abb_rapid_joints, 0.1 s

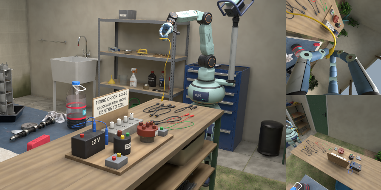R joints 26 3 90 52 41 -62, 597 -144 1380, 84 14 -53, 52 8 85, 6, tips 0 -21 146, 5 2 146, -5 2 146. Torso joints 311. Base. Camera 2637 839 1491, -85 -47 -24, -49 87 3
MoveAbsJ [26.1,3.3,90.4,51.9,40.6,-61.9], vmax, fine, tool0;
g_MoveTo 5.8;
Set_thumb [0.0,-21.4,145.6];
Set_index [5.2,2.2,146.1];
Set_middle [-5.4,1.7,146.2];
Set_torso [310.7];
Set_base [0.0,0.0,0.0];

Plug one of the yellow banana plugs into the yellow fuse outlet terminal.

MoveAbsJ [22.7,-0.4,94.4,56.4,41.2,-54.9], vmax, fine, tool0;
g_MoveTo 11.4;
Set_thumb [0.0,-6.4,138.6];
Set_index [-14.8,-8.8,131.1];
Set_middle [15.6,-8.3,131.2];
